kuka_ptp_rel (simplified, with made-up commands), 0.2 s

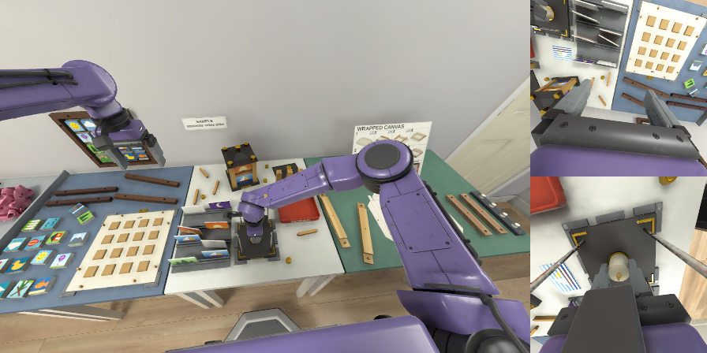R joints 102 11 54 100 80 65 -24, 421 -6 54, 0 0 -100, -100 2 0, 36. L joints 153 25 16 85 -4 -88 39, 540 300 351, 0 0 -100, 0 100 0, 94. Torso joints 786. Base. Camera 128 -9 701, 67 -8 -74, -11 -99 0

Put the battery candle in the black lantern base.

R: PTP_REL {A1 0.06, A2 0.00, A3 -0.01, A4 0.14, A5 -0.10, A6 -0.02, A7 0.18}
R: GRIP(46.1)
L: PTP_REL {A1 0.17, A2 0.04, A3 -0.04, A4 0.18, A5 -0.04, A6 0.04, A7 0.03}
